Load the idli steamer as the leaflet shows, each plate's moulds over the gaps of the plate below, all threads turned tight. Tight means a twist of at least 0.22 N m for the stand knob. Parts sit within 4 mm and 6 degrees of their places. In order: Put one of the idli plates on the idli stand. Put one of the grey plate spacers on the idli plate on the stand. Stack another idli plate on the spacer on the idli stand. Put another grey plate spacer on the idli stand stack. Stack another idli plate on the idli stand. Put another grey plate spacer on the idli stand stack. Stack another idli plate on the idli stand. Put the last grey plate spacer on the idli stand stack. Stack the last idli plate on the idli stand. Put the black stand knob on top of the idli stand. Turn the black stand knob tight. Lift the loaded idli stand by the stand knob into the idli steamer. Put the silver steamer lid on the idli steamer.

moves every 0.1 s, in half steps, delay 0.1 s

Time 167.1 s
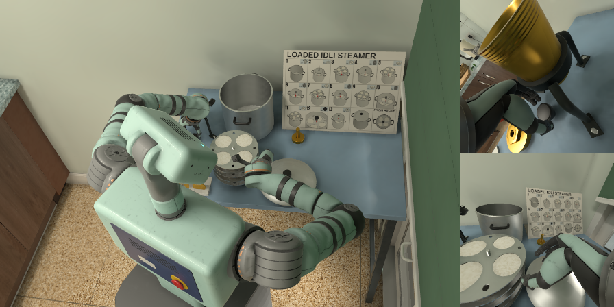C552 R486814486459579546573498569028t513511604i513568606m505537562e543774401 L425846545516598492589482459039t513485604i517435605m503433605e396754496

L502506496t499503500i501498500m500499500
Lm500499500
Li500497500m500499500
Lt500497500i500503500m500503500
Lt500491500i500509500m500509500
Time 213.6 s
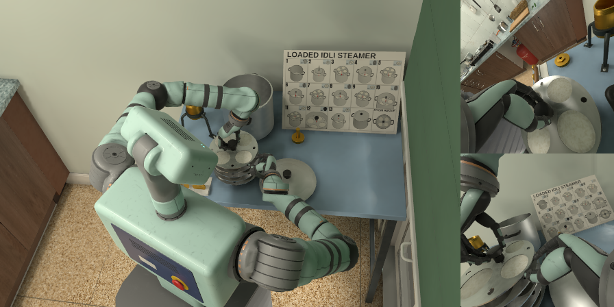C552 R484821491431547556563500578013t513521604i513557605m505537563e538789387 L466814505516599506593483534026t513480605i519442606m504442605e415743497

R498496500 L500500498500526498500
Ri501499500 L500504498500548500500
R498496500 L500504500500558500500
L500502500500556498500
R498496502i501500500 L500502502500534498500t496468487m500509496
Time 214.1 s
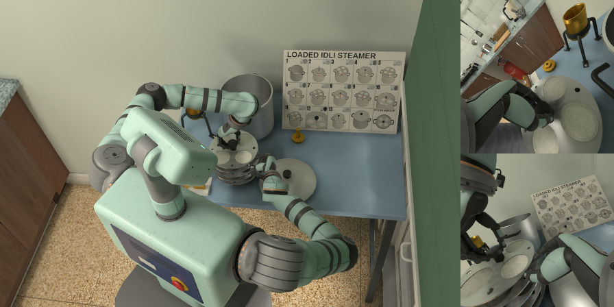C552 R484821491431547556563500578013t513521604i513556605m505537563e538789387 L466814505517598499598483496024t521480604i516441605m503445605e413745497

L500502502500514500500
Ri501501500 Lt492469487i501523492
Ri501502500 L502502498
Lt490469487
hold
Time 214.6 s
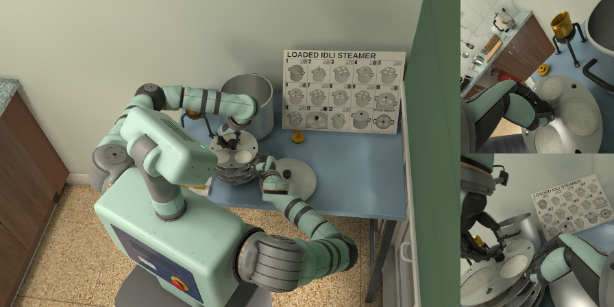C552 R484821491431547556563500578013t513521604i513556605m505537563e538789387 L466814506517599498598483490024t521479604i516441605m502446605e413745497

Ri500503501 Lt496476492i500518495m501506498
Lt497492498i500506499m501502499
Ri500504501 Lt501500500i500499500m500499500
Lt500501500
Lt500502500i500499500m500498500
